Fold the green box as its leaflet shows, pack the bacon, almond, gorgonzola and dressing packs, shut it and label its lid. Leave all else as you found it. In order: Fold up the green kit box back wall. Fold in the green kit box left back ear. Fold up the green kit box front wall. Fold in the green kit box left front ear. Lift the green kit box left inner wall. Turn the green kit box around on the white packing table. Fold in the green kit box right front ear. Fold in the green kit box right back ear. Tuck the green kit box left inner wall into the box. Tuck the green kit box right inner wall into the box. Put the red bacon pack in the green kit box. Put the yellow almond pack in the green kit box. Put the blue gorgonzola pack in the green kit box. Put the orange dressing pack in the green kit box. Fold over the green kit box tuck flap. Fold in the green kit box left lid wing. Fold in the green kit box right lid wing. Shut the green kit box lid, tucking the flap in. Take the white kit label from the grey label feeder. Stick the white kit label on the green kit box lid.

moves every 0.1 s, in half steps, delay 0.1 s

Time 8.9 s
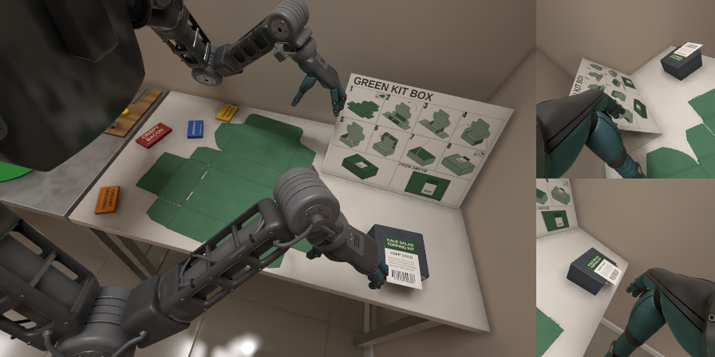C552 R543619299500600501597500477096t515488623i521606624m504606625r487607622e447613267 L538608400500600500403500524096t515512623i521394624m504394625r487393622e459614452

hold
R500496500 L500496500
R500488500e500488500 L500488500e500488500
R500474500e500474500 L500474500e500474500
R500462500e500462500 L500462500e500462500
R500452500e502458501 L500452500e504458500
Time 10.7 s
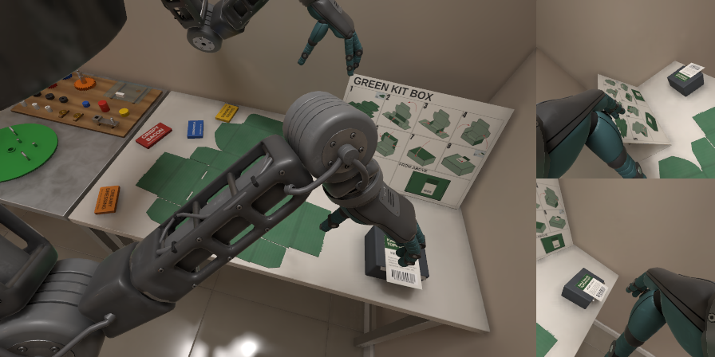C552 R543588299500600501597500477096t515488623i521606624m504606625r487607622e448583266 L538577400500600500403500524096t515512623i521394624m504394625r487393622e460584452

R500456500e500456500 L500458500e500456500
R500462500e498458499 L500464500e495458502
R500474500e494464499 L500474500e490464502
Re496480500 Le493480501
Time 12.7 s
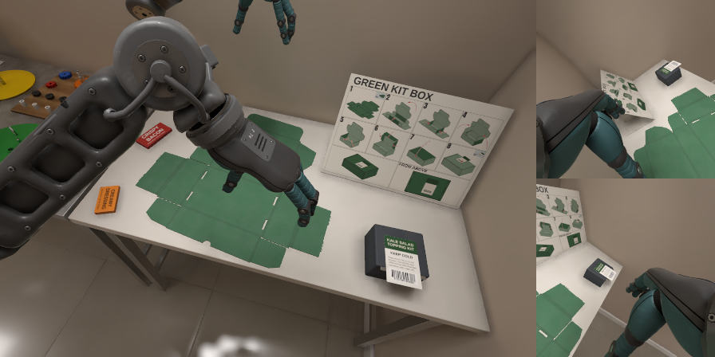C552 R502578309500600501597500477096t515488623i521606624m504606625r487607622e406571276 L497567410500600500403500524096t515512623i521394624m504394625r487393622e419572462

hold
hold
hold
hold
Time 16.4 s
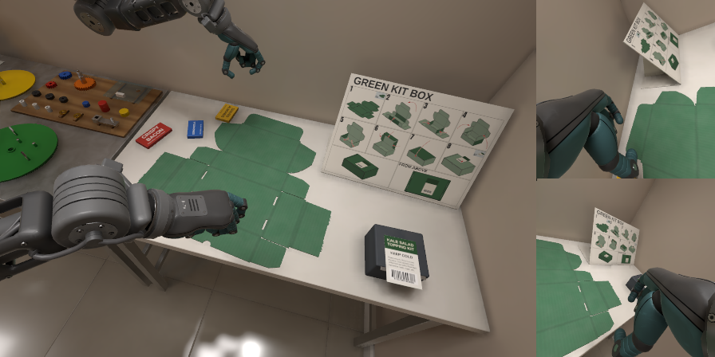C552 R483609311515598514591481537031t516515612i516577610m506543574r490540566e371572258 L486605424494600494408492461027t516483614i517426607m506457573r490460565e387579455

R465574498506458487500t500499496i499504499m500500501r500500501 L486592533497456505500i500498500e474508467
R466574496506458487500i499506500r500500501 L484590532497456505500e483508467
R468572497506460487500t500498498i500502499m500500501 L485588530500458504500t500501499e492506480
R468572497506460487500 L485588530500458504500e501502494
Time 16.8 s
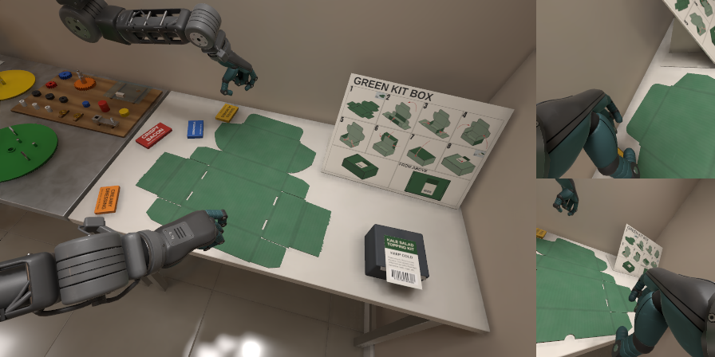C552 R476624311519595524574471561030t516516607i516578608m506543574r490540566e370565250 L483624430493599490425488434029t516484608i516422608m506457574r490460566e381581447

R467574499506458487500 L486588533498458504500e507504490
R470572503506460487500 L487584530498462504500e512502499
R477570502505470489500 L488580519498472504500e514502503
R486568502504480493500 L494570513499482502500e514502498
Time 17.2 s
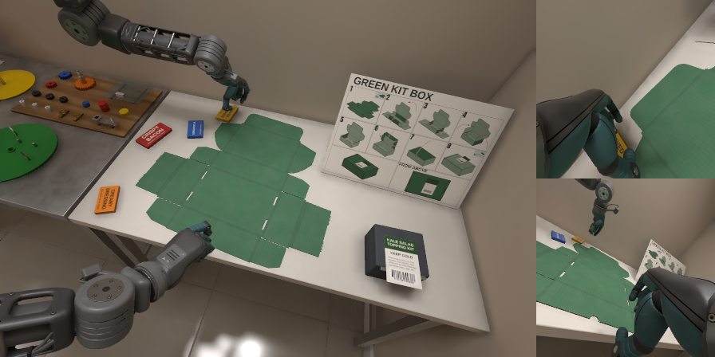C552 R469639311519592533551462577030t516515607i516578608m506543574r490540566e371569255 L480643436493599487448485416030t516485607i516422608m506457574r490460566e382582446

R493564501 L499562506
R498548499498496499500 L500546500
R500524500 L501524498
hold
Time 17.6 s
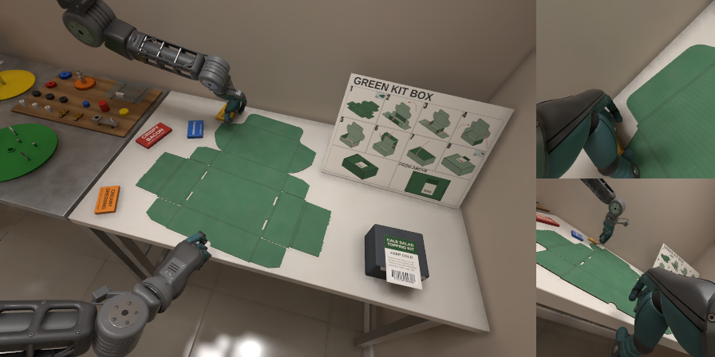C552 R467652311519591536543459581030t516515607i516578608m506543574r490540566e374574263 L479655438493599486455484412030t516485607i516422608m506457574r490460566e384582445

L500500500
hold
R498500499
hold
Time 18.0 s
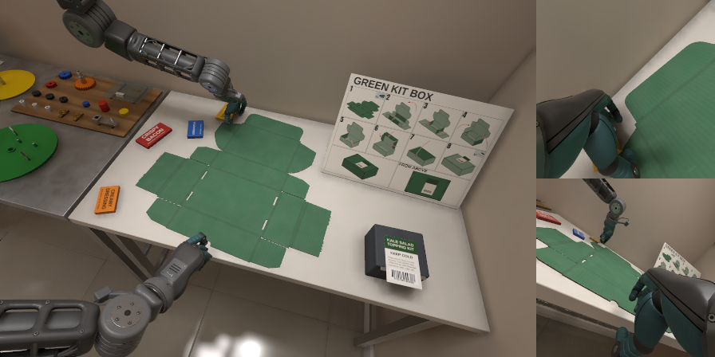C552 R468653311519591536542459581030t516515607i516578608m506543574r490540566e375574263 L479656438493599486455484412030t516485607i516422608m506457574r490460566e384582444

L503498499
hold
hold
hold
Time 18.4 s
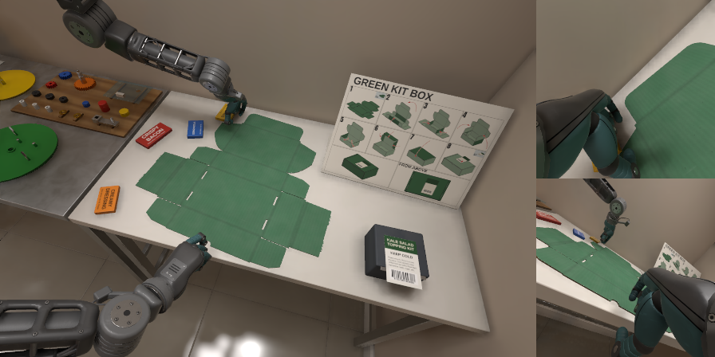C552 R467653311519591536542459581030t516515607i516578608m506543574r490540566e375574263 L479656438493599486455484412030t516485607i516422608m506457574r490460566e385582444

L499514497
L497526496
L498528495
L499522493
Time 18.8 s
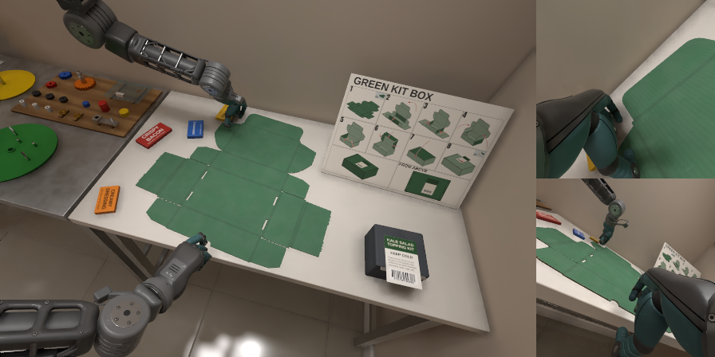C552 R467653311519591536542459581030t516515607i516578608m506543574r490540566e375574263 L479659437493599486455484412030t516485607i516422608m506457574r490460566e385583444

L502512483e513500504
L499506466e516498513
L494506459e509500504
L487506458i500499501e500502491
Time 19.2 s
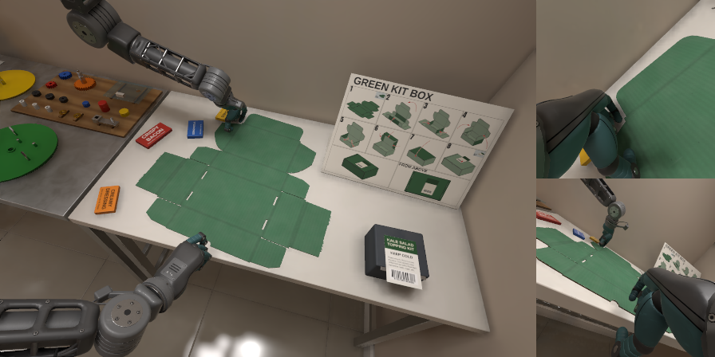C552 R468653311519591536542459581030t516515607i516578608m506543574r490540566e375574263 L479661433494599486455485412030t516485607i516422607m506457574r490460566e387583444

L482506460e496502487
L480506459499500502500i500499502e497500496
L480506459e504500506
L480506459e503500504
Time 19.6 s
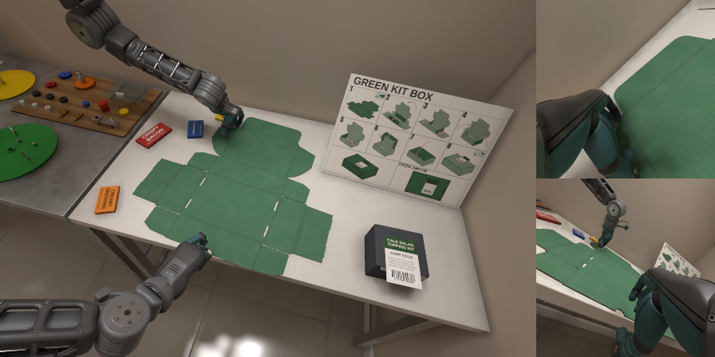C552 R468653311519591536542459581030t516515607i516578608m506543574r490540566e375574263 L477661426494599487455486412031t516485607i516421607m506457574r490460566e387583443

L480506459
L481506462
L486508475
L492502485499502502500i500501502
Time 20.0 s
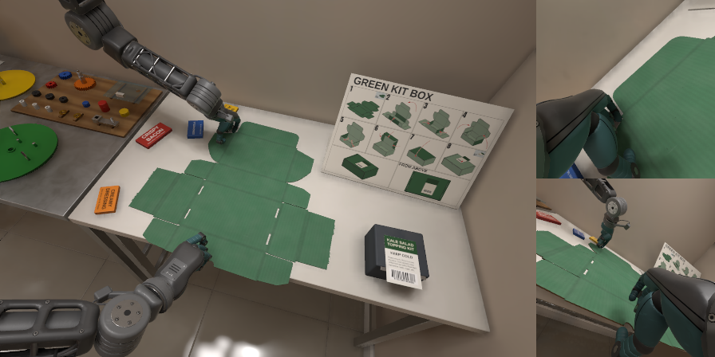C552 R468653311519591536542459581030t516515607i516578608m506543574r490540566e375574263 L474661419494599487455486412031t516485607i516421607m506457574r490460566e387583442

L499476479500516500500
L507452463499532497500e492498512
L519454449500546496500i500501500e501498512
L525476436503556495500i500500499e516498513
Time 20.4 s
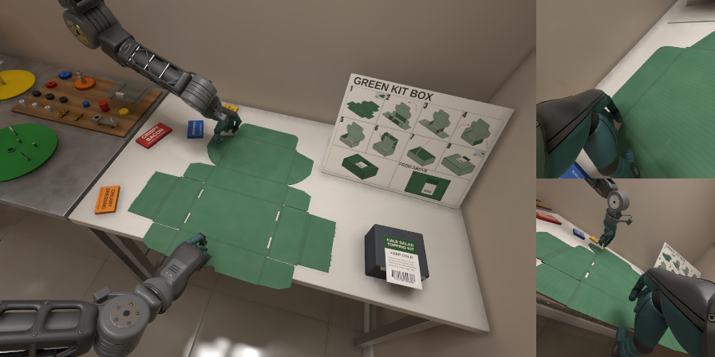C552 R467653311519591536542459581030t516515607i516578608m506543574r490540566e375574263 L475655414493599488442486419030t516485607i516422609m506457574r490460566e386583443

L527492428504562493500e530496517
L528496427504562493500i500500499
L527496428503562495500
L528496427501562494500
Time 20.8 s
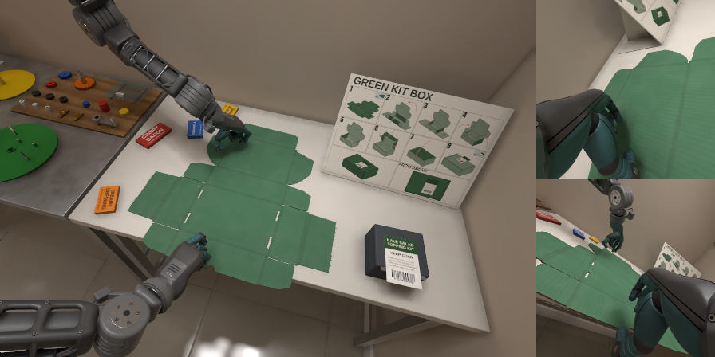C552 R467653311519591536542459581030t516515607i516578608m506543574r490540566e375574263 L480653399494600494413491451030t516485607i516422608m506457574r490460566e391582446

L526496426502562492500
L526494426502562492500
L525496428504562493500
L526500430503560495500
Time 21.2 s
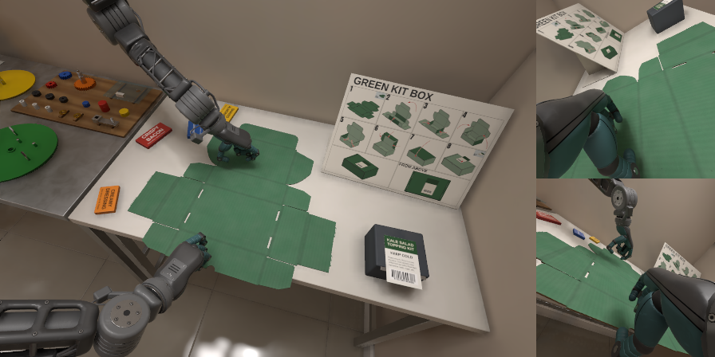C552 R467653311519591536542459581030t516515607i516578608m506543574r490540566e375574263 L485652384497600498400497494030t516485607i516422608m506457574r490460566e399582447

L521524441500550496500
L515544456500536496500e543496490
L506536479499520497500e524498492
L504514493e508498497
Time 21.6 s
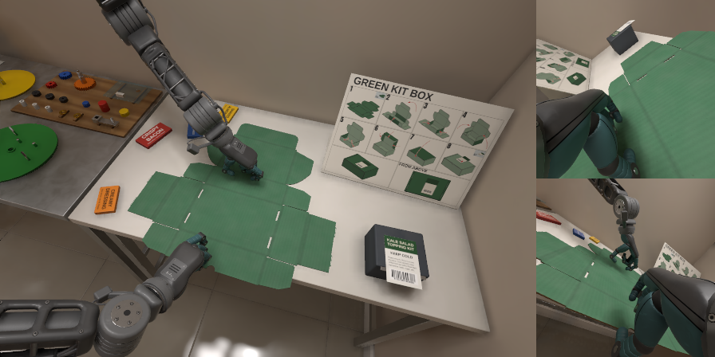C552 R467653311519591536542459581030t516515607i516578608m506543574r490540566e375574263 L489658373500600500403500526030t516485607i516422608m506457574r490460566e409581446

L500502500
hold
hold
hold
R504516504506500496500 L500508500
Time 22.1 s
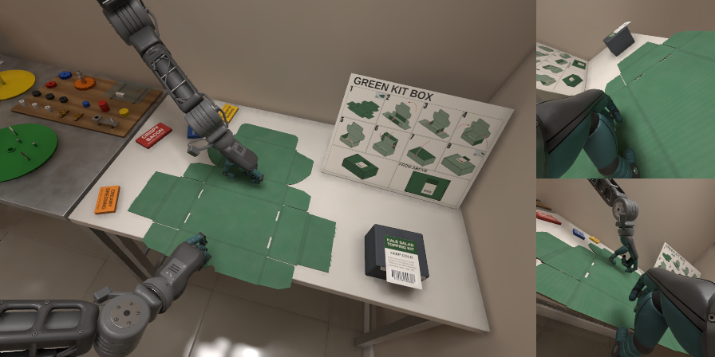C552 R467653311519591536542459581030t516515607i516578608m506543574r490540566e375574263 L490658373500600500404500527030t516485607i516422608m506457574r490460566e410580446

R508532506514498494500 L501518498
R507540513514498494500 L501520498
R507536517510500494500 L500518500
R509524531 L500514500
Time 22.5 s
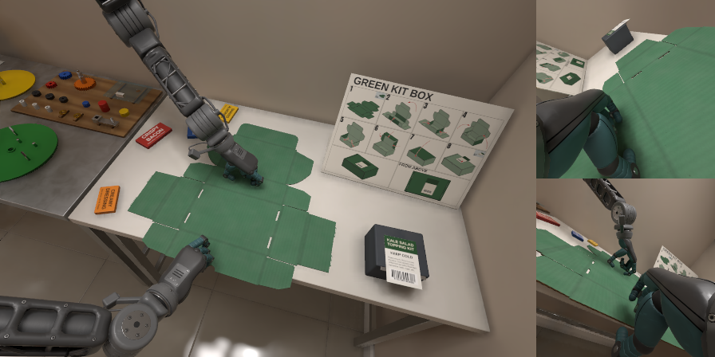C552 R469659313522587543540451578030t516515607i516578608m506543574r490540566e379576270 L490661372500600500404500527030t515485607i516422608m506457574r490460566e410581444

R512508544 L499518502
R511486532494500504500
R505466512488500505500
R502446501482500509500
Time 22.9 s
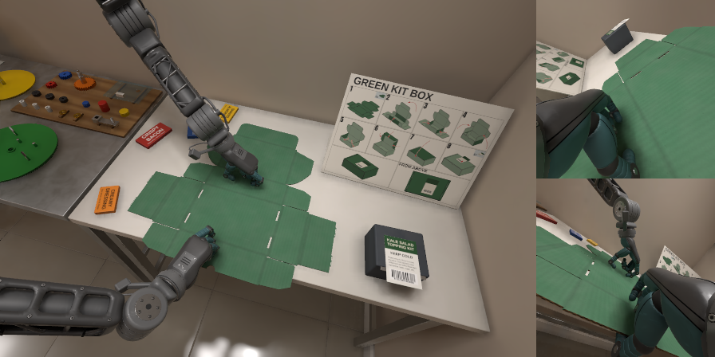C552 R471659320522588542541452578031t516515607i516578608m506543574r490540566e381578274 L490661372500600500404500527030t515485607i516422608m506457574r490460566e411581444

R502438505479500510500 Lt501500500
R503454504485500508500e497476452 Lt502500500
Re503488477
hold
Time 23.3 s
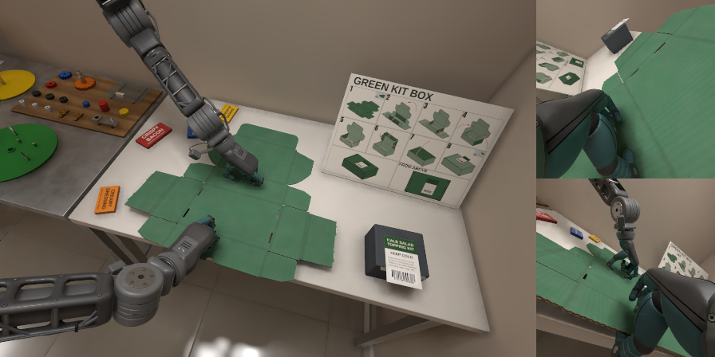C552 R471650320516593531543465583031t516515607i516578608m506543574r490540566e378574264 L490661372499600500404500527030t515485607i516422607m506457574r490460566e411581444

Li500499500
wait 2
R501498498 Lt503500500
R502498496
hold
Rt500501499
hold
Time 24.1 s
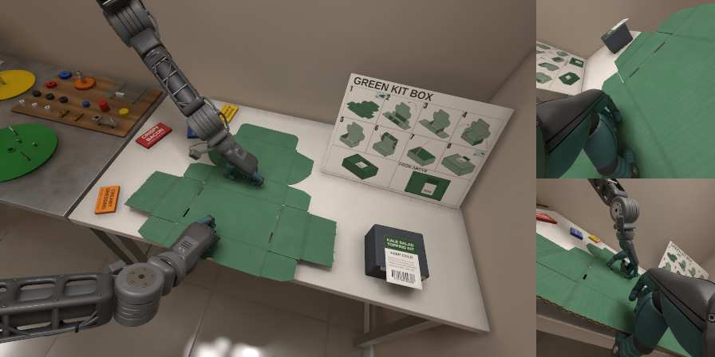C552 R471650320516593532543464583030t516516607i516578608m506543574r490540566e378573263 L490661372499600500404499527030t516484607i516421607m506457574r490460566e411581444

Li499500501
R503476504495500502500
R506436514485500508500
R511406528479500512500
R514400538477500511500
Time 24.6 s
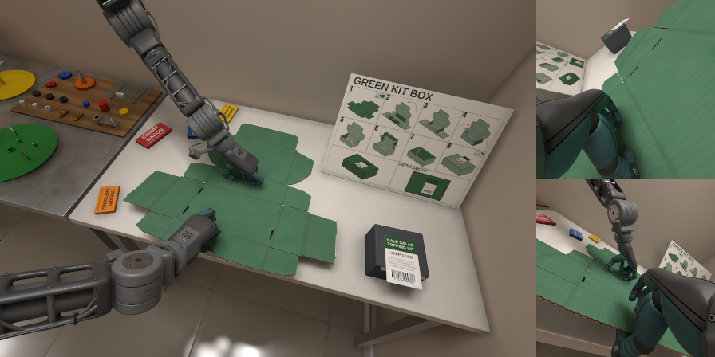C552 R472642322513596525544471585030t516516607i516578608m506543574r490540566e379571260 L490661372500600500404500527030t516484607i516422607m506457574r490460566e411581444

R516404553481500511500t500499500
R519410565487500509500
R521418575493500505500
R523428583
